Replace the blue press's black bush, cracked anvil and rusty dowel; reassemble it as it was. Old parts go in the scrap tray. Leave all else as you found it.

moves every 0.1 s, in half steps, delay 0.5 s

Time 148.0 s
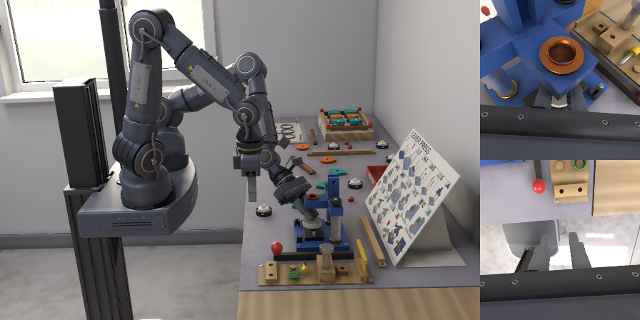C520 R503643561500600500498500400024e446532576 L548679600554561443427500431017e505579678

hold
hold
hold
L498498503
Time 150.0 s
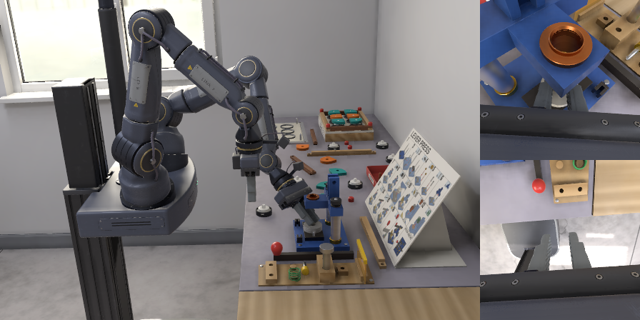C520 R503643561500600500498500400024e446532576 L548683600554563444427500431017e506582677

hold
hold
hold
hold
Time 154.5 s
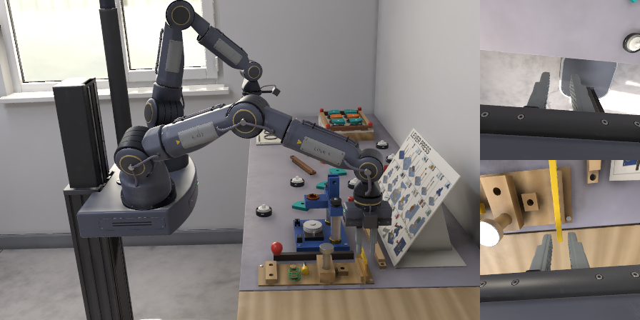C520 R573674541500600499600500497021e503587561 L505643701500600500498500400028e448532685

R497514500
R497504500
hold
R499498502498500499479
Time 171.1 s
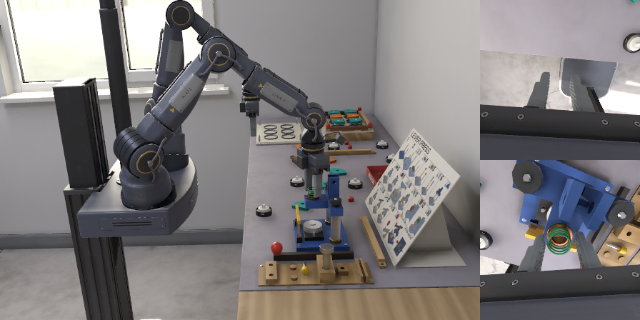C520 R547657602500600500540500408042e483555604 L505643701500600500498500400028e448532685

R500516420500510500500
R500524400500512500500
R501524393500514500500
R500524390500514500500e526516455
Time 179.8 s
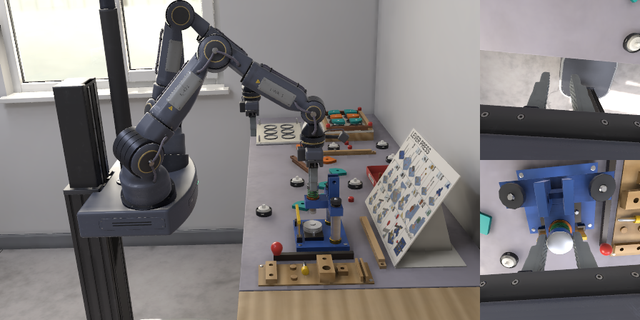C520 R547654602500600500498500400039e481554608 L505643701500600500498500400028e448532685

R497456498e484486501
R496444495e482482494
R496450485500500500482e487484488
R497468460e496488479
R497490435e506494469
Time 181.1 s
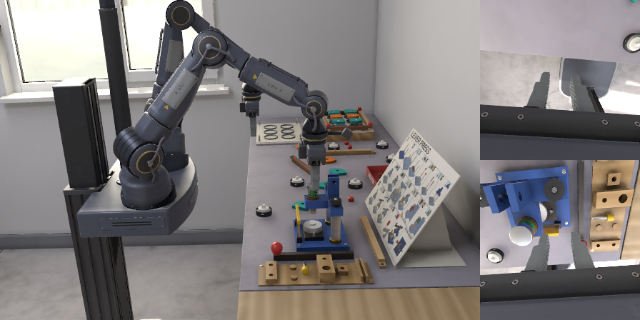C520 R547648584500600500497500400029e479551600 L505643701500600500498500400028e449532685

R498528496
hold
hold
hold
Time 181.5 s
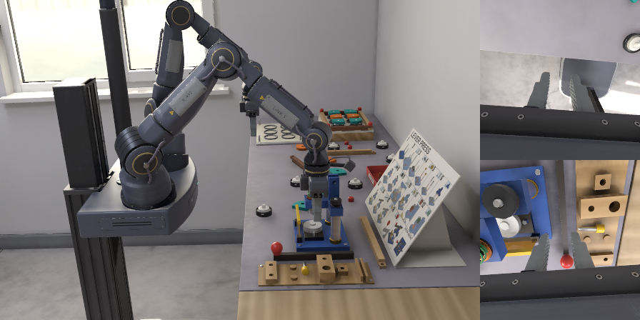C520 R546667573499600500498500400029e488558594 L505643701500600500498500400028e448532685

hold
R499518502
R499540502
R497566500
R497576500
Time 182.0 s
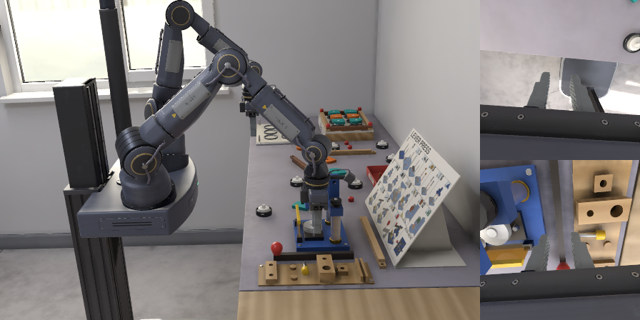C520 R546673571500600500498500400029e492562593 L505643701500600500498500400028e448532685

R497574500
R499560502
R500544500
R497534500
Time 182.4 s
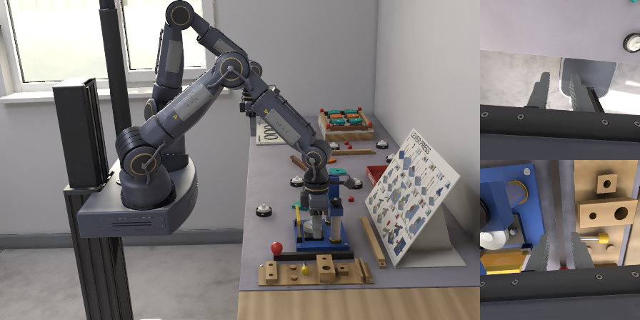C520 R546678572500600500498500400029e493564593 L505643701500600500498500400028e448532685

R498518499
hold
hold
R497498500500500500470
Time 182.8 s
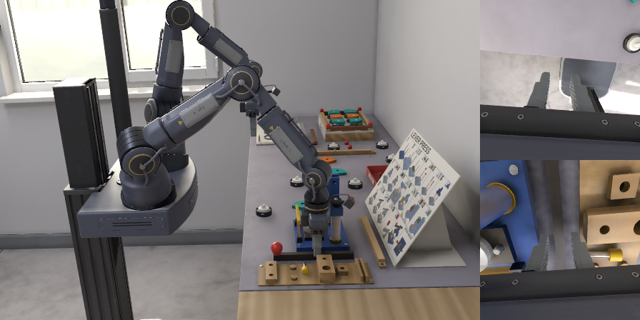C520 R546692572499600500497500400029e499573591 L505643701500600500498500400028e448532685

hold
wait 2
R500498500
hold
hold
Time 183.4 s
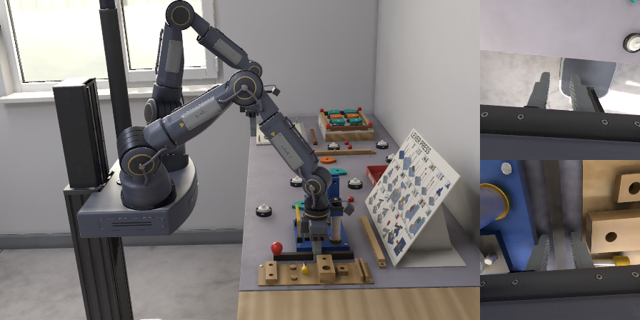C520 R546696572500600500497500400029e501576591 L505643701500600500498500400028e448532685

hold
R498478499
R500454500e484472511
R499420504e472452517
R498398509
R500382513
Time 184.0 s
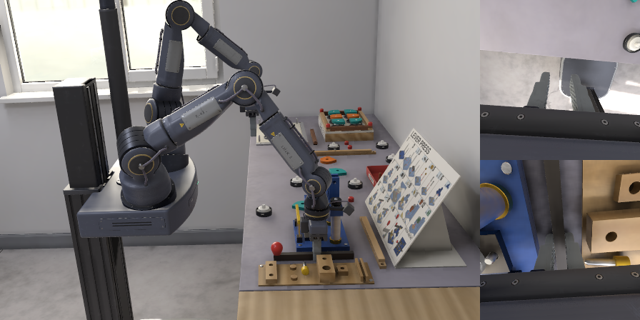C520 R546696572500600500497500400014e501576591 L505643701500600500498500400028e448532685

R502382517
R504382518
R504386518
R505386524e456460515
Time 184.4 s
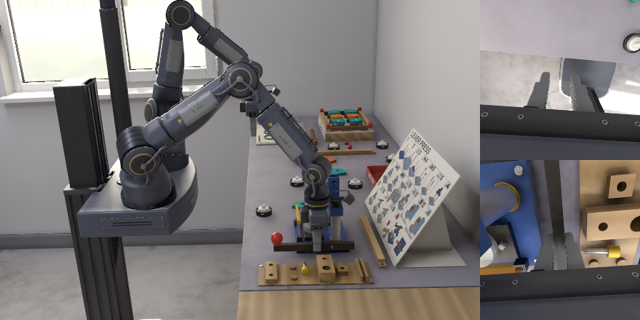C520 R546682572500600500497500400014e496567593 L505643701500600500498500400028e448532685

R504392528
R509412544
R511438561
R517468580
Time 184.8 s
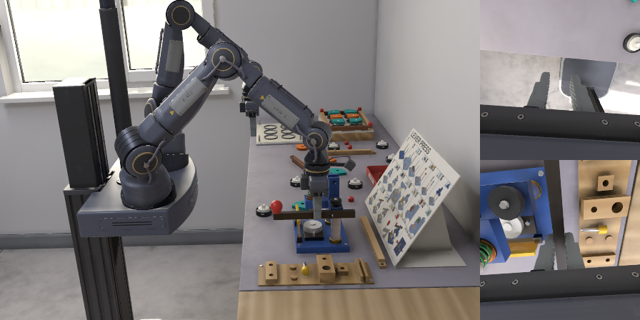C520 R547662576500600500497500400014e488558595 L505643701500600500498500400028e449532685

R517486588
R515496576
R509502552
R504510528
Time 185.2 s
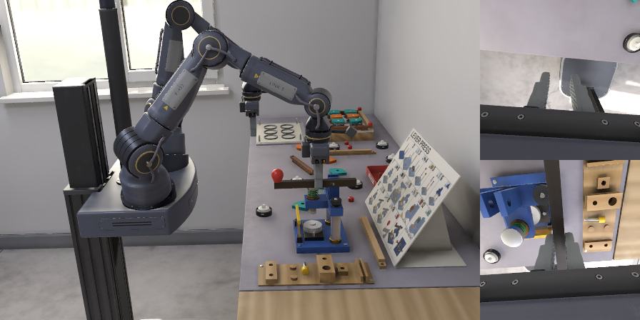C520 R549643583500600500497500400014e480550597 L505643701500600500498500400028e448532685

R502514511
R498510503
hold
hold
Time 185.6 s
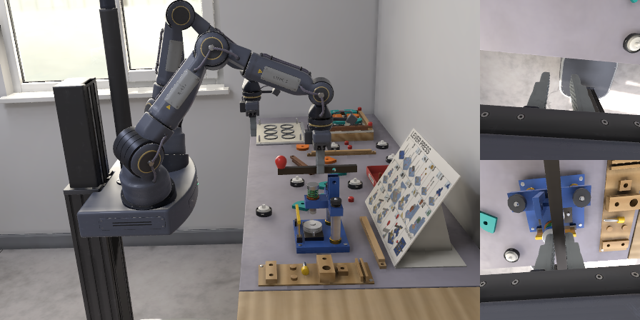C520 R552641599500600500497500400014e479552604 L505643701500600500498500400028e448532685

R498494499
R498496499
R498504499e504508508
R497512498
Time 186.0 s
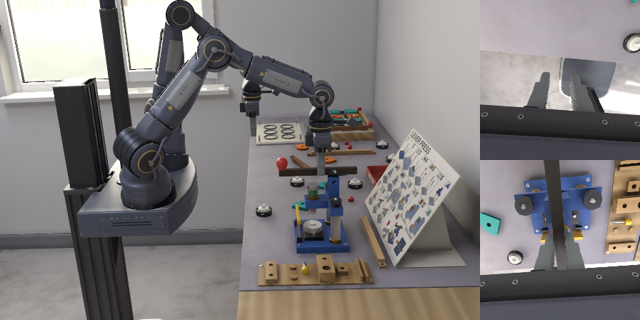C520 R553644601500600500497500400014e481554606 L505643701500600500498500400028e448532685

R496510499
hold
R498496499
R498496499
R498498499
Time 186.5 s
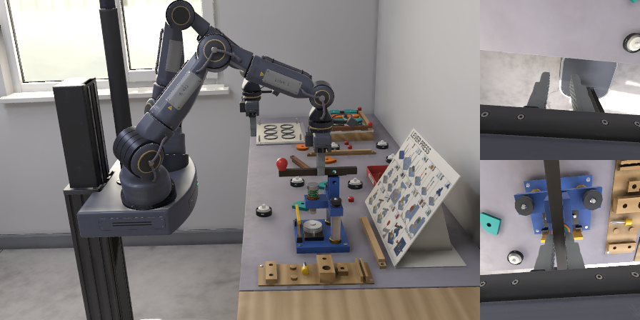C520 R553645601500600500497500400014e481555608 L505643701500600500498500400028e448532685

R497508500
R497518500
R498522499
R497520498500500500514
hold
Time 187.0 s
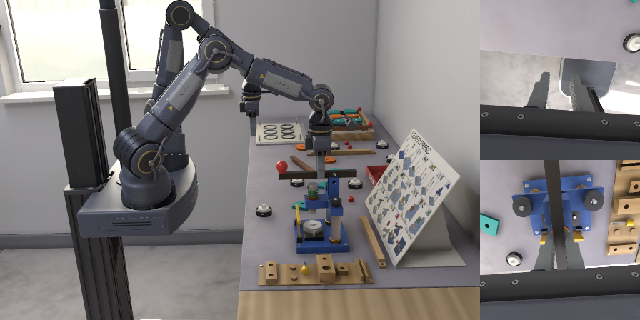C520 R553646601500600500497500400014e481555608 L505643701500600500498500400028e448532685

R497500500
hold
hold
hold
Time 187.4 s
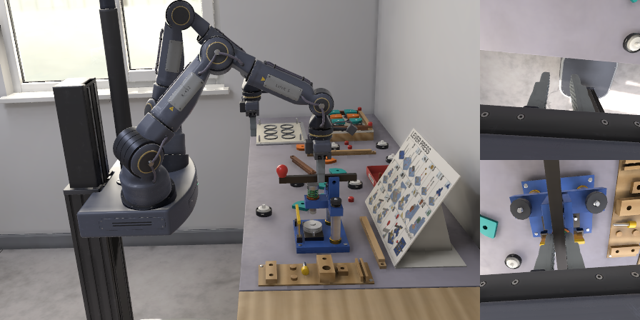C520 R553650601500600500498500400014e482556608 L505643701500600500498500400028e448532685

R496478499
R497456498
R498440499500492500500
R497444498499486502500
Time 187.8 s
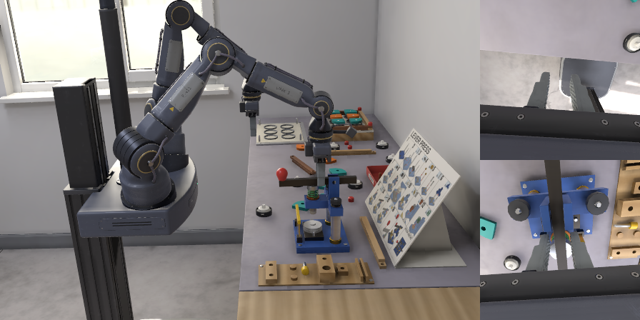C520 R553651601500600500498500400028e483557608 L505643701500600500498500400028e448532685

R498458496499484502500
R494478491499486502500
R492490481500486500500
R487494470499480502500
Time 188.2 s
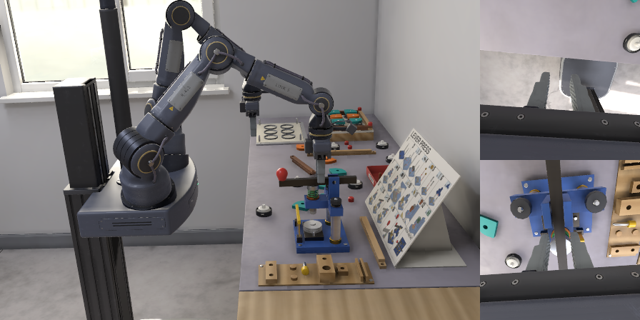C520 R553647601500600500498500400028e481555607 L505643701500600500498500400028e448532685

R482496454499472502500
R479498439498464503500e494486471
R476498429498462503500
R476502432498462503500
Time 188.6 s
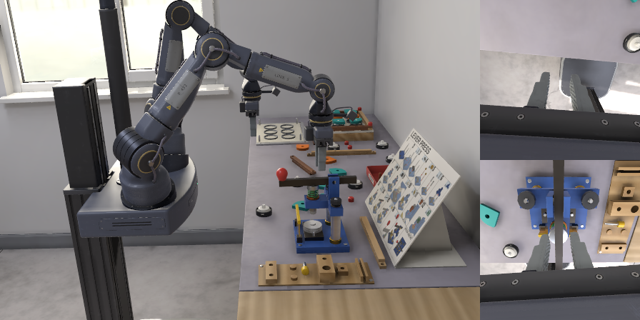C520 R552639601499600499507499400028e479552605 L505643701500600500498500400028e448532685

R477508435498460503500
R477514438496458502500
R479522444497460500500
R482530451499462502500
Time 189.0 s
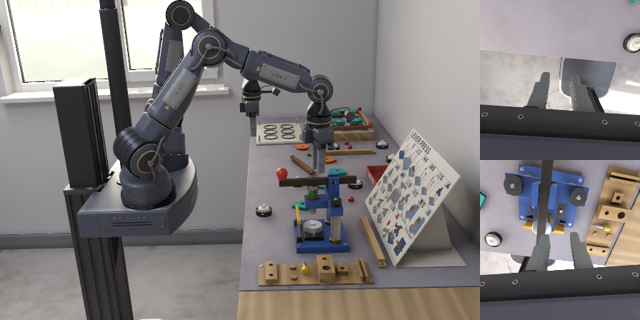C520 R550638592498600498526499403028e478550600 L505643701500600500498500400028e448532685

R484542455498462503500
R484552458498460503500
R486556462498460503500
R486556462496462502500
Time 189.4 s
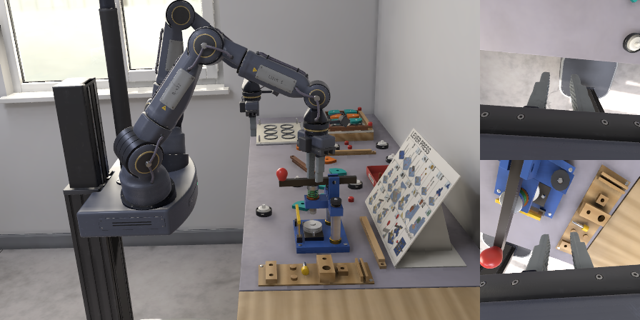C520 R545640579497600495552498415028e477547592 L505643701500600500498500400028e449532685

R486558462496460502500e522520484
R486556462499460502500
R486558462498460503500
R486558462496460502500
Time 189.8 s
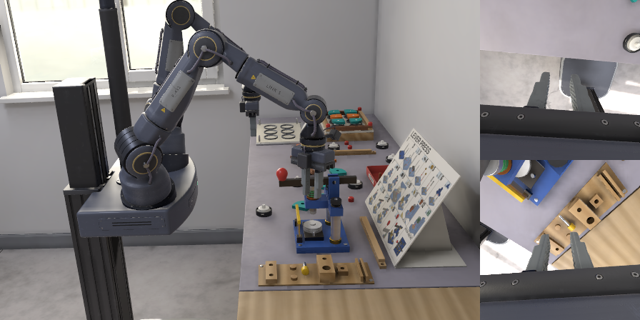C520 R542648569497600493574498432028e479548586 L505643701500600500498500400028e449532685

R485558464497460500500
R486556462499462502500
R488554466498466503500
R490550473499470502500
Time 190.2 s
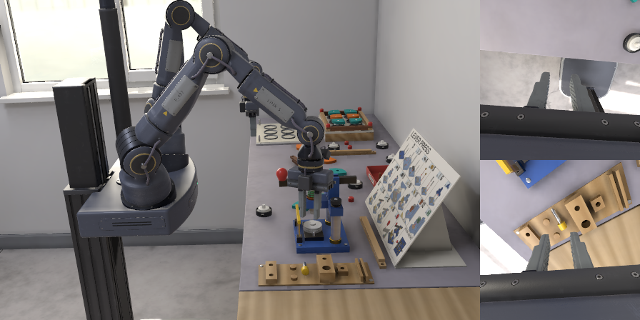C520 R540660561497600491590498456028e483552582 L505643701500600500498500400028e448532685

R493546482497480500500
R494544491
R497526498500498500500
hold
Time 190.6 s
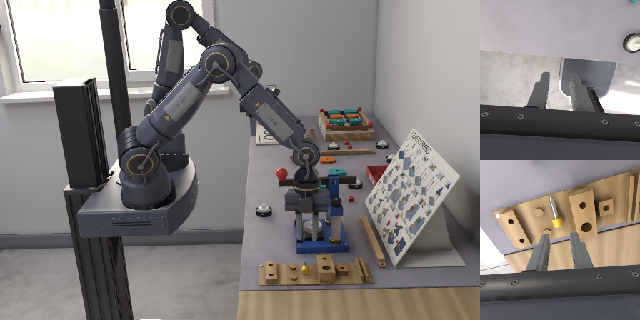C520 R537674553498599488599500485028e488558574 L505643701500600500498500400028e448532685

hold
R499498502
hold
hold
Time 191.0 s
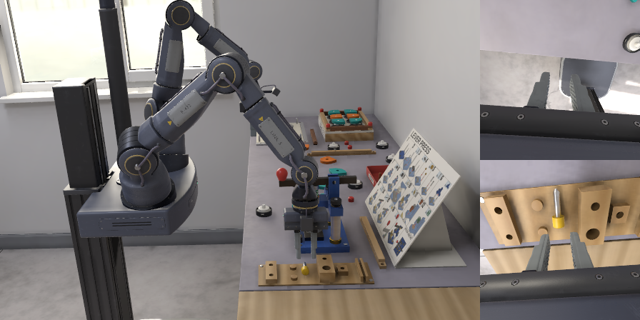C520 R536683549499599487600500497028e491562572 L505643701500600500498500400028e448532685

hold
R499498502
hold
hold
hold
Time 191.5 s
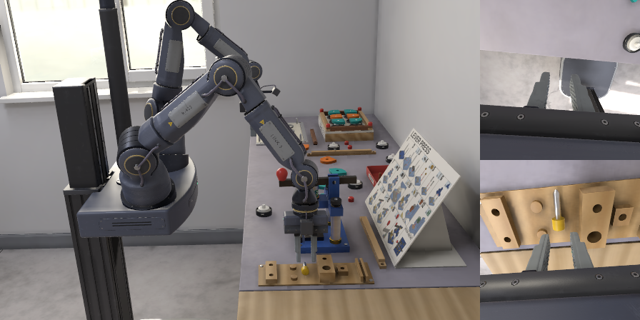C520 R536684549499599487600500497028e492563571 L505643701500600500498500400028e448532685

R497514500
R497528500498502499500
R496536499498504499500
R496534499
R497532500
R497528500e515522506
R497516500
hold
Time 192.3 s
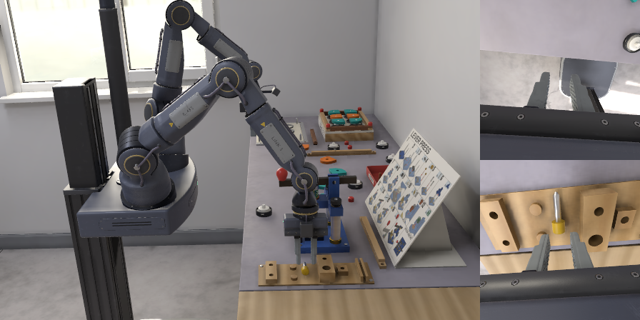C520 R536687550499599487600500497028e493565572 L505643701500600500498500400028e448532685

hold
R499498502500500500472
hold
hold
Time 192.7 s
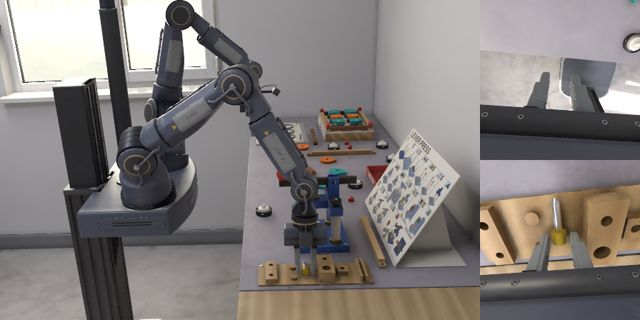C520 R536694549499599486600500495028e497569572 L505643701500600500498500400028e448532685

hold
hold
hold
hold
hold
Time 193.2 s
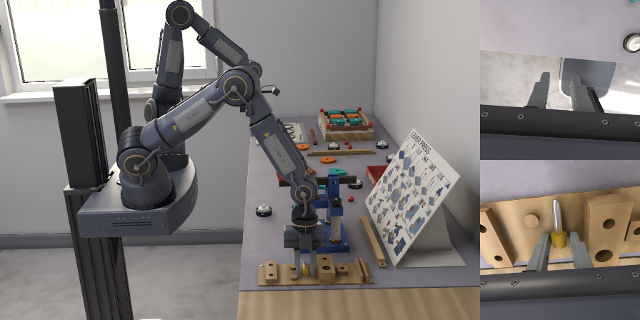C520 R536694550499599486600500495028e497570573 L505643701500600500498500400028e448532685

R498476499
R499452502
R509430512503500500500
R519422524
R537414538506500499500
R545408549507500500500
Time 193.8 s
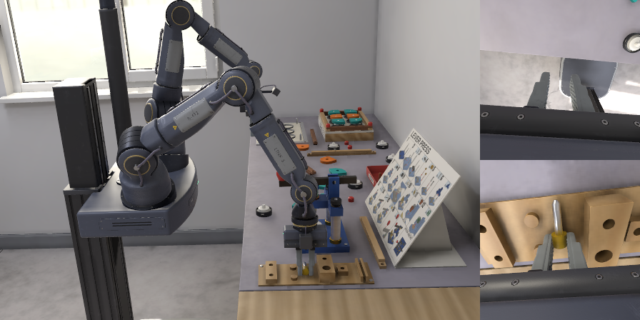C520 R536694550499599486600500495018e497569573 L505643701500600500498500400028e448532685

R551404556510498500500
R549406555508498499500
R545412549508498499500e490486517
R544422548507498500500
